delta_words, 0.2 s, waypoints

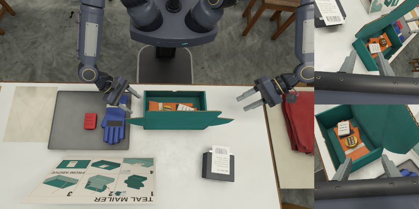R -73 782 257, 67 67 -31, -42 0 -91, 64. L 362 724 243, -73 62 -30, -65 -49 57, 44. Base. Camera 1741, 3 95 31, 100 -3 0

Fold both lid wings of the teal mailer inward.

R left 21 up 5 near 7 tipaway 0 L left 3 up 4 near 11 tipnear 5 cw 7 tipright 2 B500500500
